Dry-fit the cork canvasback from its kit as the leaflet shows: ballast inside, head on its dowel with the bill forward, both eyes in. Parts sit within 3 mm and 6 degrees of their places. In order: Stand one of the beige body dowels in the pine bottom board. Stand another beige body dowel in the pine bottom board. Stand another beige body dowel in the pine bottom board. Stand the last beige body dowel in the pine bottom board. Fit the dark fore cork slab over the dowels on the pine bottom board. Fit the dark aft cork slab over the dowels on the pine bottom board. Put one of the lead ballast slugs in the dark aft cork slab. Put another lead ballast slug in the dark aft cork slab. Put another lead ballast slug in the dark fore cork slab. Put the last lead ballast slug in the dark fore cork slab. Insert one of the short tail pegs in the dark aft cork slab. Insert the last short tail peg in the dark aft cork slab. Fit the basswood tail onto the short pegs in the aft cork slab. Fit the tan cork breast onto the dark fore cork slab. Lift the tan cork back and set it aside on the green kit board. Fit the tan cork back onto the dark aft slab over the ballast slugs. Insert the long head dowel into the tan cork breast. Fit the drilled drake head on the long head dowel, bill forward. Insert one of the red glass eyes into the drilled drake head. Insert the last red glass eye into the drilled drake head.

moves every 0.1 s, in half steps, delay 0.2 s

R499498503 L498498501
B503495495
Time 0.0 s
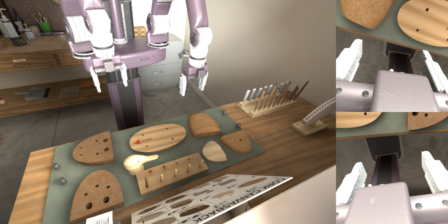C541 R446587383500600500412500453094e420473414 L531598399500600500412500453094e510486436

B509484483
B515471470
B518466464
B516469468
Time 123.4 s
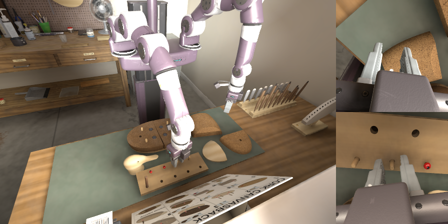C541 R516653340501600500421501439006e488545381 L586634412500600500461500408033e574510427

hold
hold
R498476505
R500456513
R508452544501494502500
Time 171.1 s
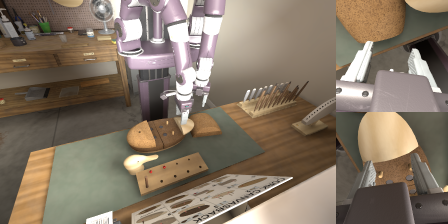C541 R523631387502600502534501406060e497512408 L545629417500600501401500516060e543503429

R534494495499462498500 L523496531498466501500
R534496495498460501500 L522496529498466501500
R534496495498460501500 L521496525500468500500
R534496495500462500500 L513496516500480500500
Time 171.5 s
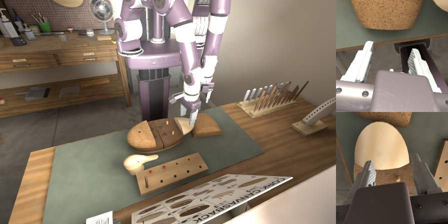C541 R530630386501600502559501420060e501514409 L551628423500600500400500491060e549502431

R535496497499462498500
R534496495499462498500
R532496496499462498500 L498500501500500500500
R534496495497460499500
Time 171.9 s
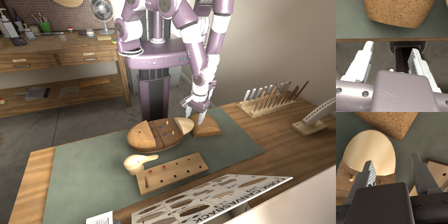C541 R538630385500600502580501440060e504516409 L553628425500600500402500482060e550502432

R534496495498462501500
R534496495500462500500
R534496495499460498500
R534496495499460498500
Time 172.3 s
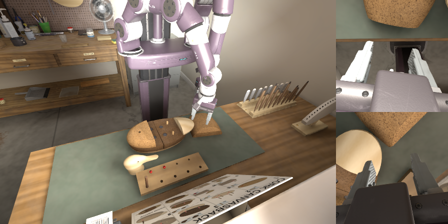C541 R545629383500600501594501466060e508519409 L553628425500600500402500482060e550502432

R534496495499462498500
R532496496499462498500
R534496495497462499500
R534496495497462499500
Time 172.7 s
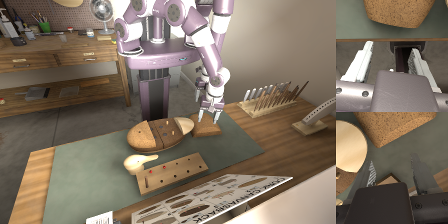C541 R553629382500600501600500495060e511523409 L553628425500600500402500481060e550502431

R530496497499464498500
R519496497499478498500
R504498500 L496498502
hold
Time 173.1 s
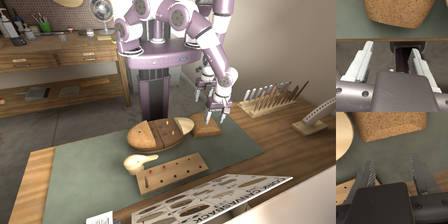C541 R559628381500600500598500518060e514526410 L553628425500600500402500482060e550502431

hold
R498498501500500500500
R498498501
hold
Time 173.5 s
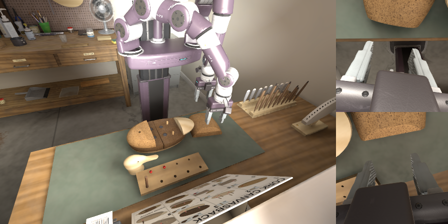C541 R559628381500600500598500519060e514526410 L552628425500600500402500482060e550502431

hold
hold
R496528502 L494526501
R496558502 L492556502
R496574502 L494572501
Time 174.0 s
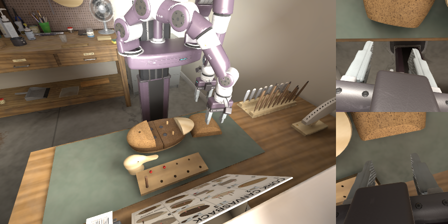C541 R559630381500600500598500519060e514528409 L552630425500600500402500482060e550504430

R497574499 L494572501
R496570502501500497500 L495566503499502498500
R497558504 L496556502
R497544504499500498500 L498542501
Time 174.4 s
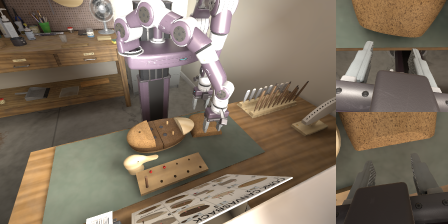C541 R559646381500600501598500519060e516541408 L551646425500600501402500482060e550519423

R497532506 L499530498
R496516509 L499514494
R497504511 L500502491
R496500514 L500498491
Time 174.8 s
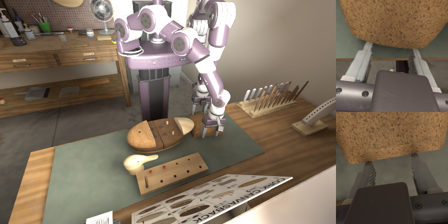C541 R559654382500600500598500519060e517547408 L551653424500600500402501482060e550526421

R495500516 L501498486498500501500
R495500516
hold
R494500515
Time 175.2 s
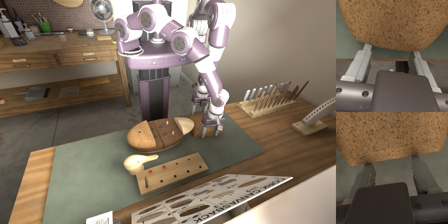C541 R559654383501600499598499519060e517546409 L551653424500600502402500481061e551526420

hold
R494498515 L501496481
R494488515 L501484481
R493474513 L501468481
R492458514 L501452481
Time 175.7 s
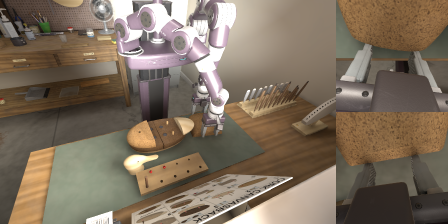C541 R559652383501600498598499519060e517545409 L551652424500600503402500481061e551526421

R492450514 L499444482
R492446514 L501440481
R492446514 L501440481
R489446513 L498442480
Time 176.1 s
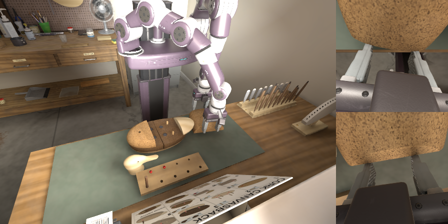C541 R559642383501600498598499519060e516536410 L551642424500600503402500481061e550515424

R483448511505504502500 L495444478
R467456506505514502500 L494452476495514498500
R452468503505524502500 L492464473493524499500
R442478502505530502500 L488474470493530499500
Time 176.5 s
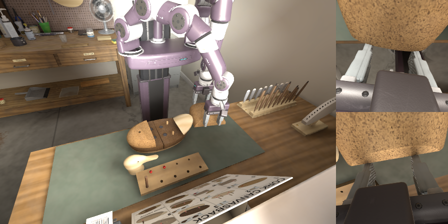C541 R556632382501600498599499515060e513526410 L550631424499600503401500485061e548505429

R435484501505534502500 L486478466493534499500
R436486503505534502500 L484482466493534499500
R437488505505534502500 L483484464493534499500e487490500
R438488507505536502500 L484484463491536500500e487492505
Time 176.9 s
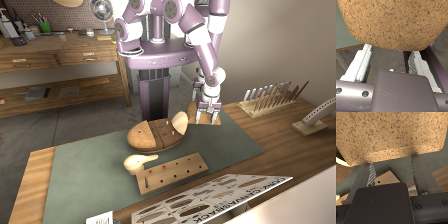C541 R544628379502600498600498492061e506518408 L548628421500600503400500508061e546502430

R441488509506536503500 L483484461491536500500
R442490511505536502500 L481486460492536502500
R444492510505536502500 L481488456492536502500
R445492512507536501500 L480488454491536500500
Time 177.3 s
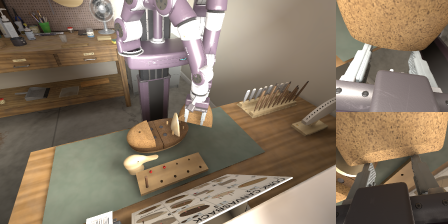C541 R531626377501600497595498468062e500512407 L545626418500600503405499532062e543500430

R448492512507536501500 L478488455491536500500
R449492514505536502500 L475488454491536500500
R451492515504536500500 L474488453491536500500
R453492514506536499500 L473488451489536501500
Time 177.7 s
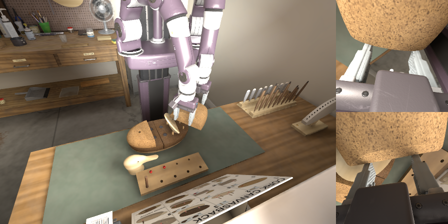C541 R519625377500600497584498446062e493508406 L542624413500600504415498553062e541500429

R456492515506536499500 L471488450490536503500
R457492517506536499500 L468488449490536503500
R458490516506536499500 L466488450490536503500
R461490517506536499500 L465488448490538503500
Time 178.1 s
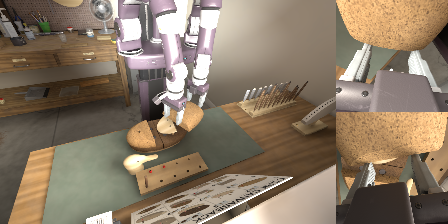C541 R507624377500600498569498428062e487505405 L539623407501600504431498572062e538501428

R464490517505536497500 L463490449490536503500
R466490516505536497500 L461490449490536503500
R470494516505534497500 L458492452491534505500
R482506512505526497500 L463504461491526505500
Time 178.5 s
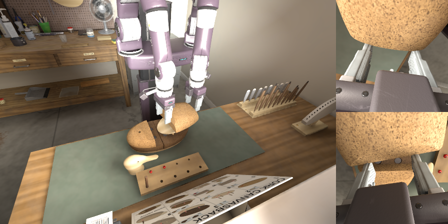C541 R496622379499600498549498413062e481502405 L535622400502600504451498587062e535502427

R498516508504514495500 L469514472489514506500
R510512506 L475510479
L480500484
hold
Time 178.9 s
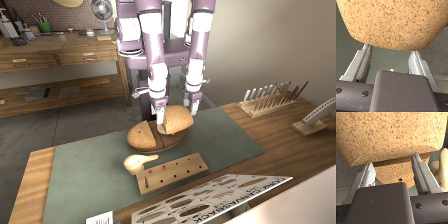C541 R491625380499600498539499408062e479503404 L532625396502600504461497592062e533505424

R515494508
hold
hold
R504494500 L471492480
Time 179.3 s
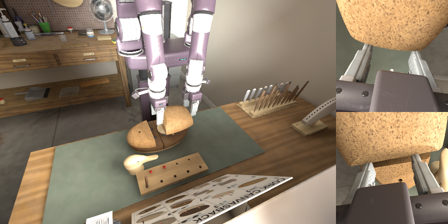C541 R491625380499600498539499408062e479503404 L532625396502600503461498592062e533505424

R490490494 L458488473
R474486487 L443484467
R460484481 L432480459
R453482476 L424478457
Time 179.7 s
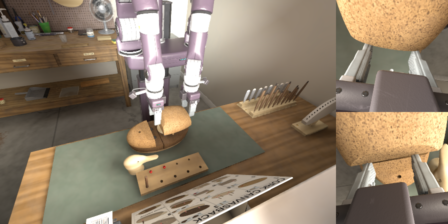C541 R487624377499600498539499408062e475502403 L527624394502600503461498592062e530505424

R455486479504502498500 L427482458492504507500
R470500487 L442498465
R489514497 L461512478
R505514504 L476508486
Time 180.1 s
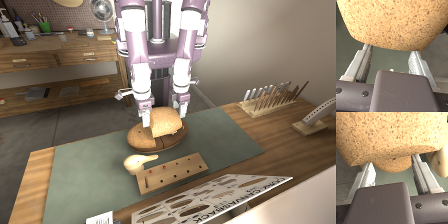C541 R475623371499600498538499408062e468501400 L516622387502600503462498592061e524507423

R511504508504502495500 L483498489
L484494491493502504500
hold
hold
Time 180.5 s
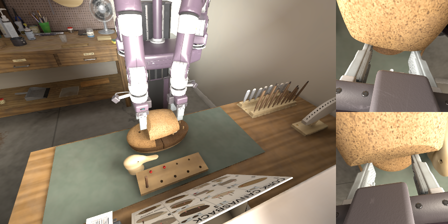C541 R474625371499600498538499407062e467503399 L515624387502600503462498592061e523509422

L484492488
hold
R516490509 L488486491
R522480511 L493476492
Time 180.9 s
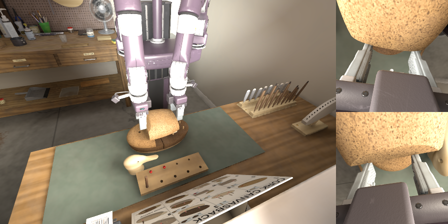C541 R474625371499600498538499407062e467503399 L515624387502600503462498592061e523509422

R536476517 L509474500
R557484526 L529482507
R579492532 L551490514
R595496537503500496500 L567494518
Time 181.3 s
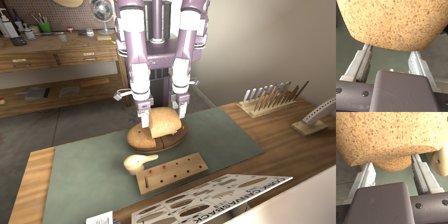C541 R478622372499600498538499407062e468501401 L518622388502600502462499592061e524507424

R603496539 L573494522
R604496541 L576494523
R603496539 L575494521
R605500539 L576498523
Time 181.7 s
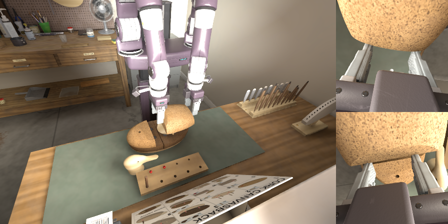C541 R497622379497600499537500407061e481501406 L537622395502600501463499593061e537502426

R605508539 L574508523
R605518539 L573520522
R601528536 L571530521
R599538535 L568540520
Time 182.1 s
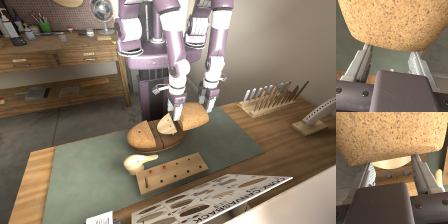C541 R515624387496600500537501407061e493505410 L556624402502600500463500593061e550503427

R596540534 L563544520
R596542534 L563546520
R598542533 L563544520
R599542535 L566546521
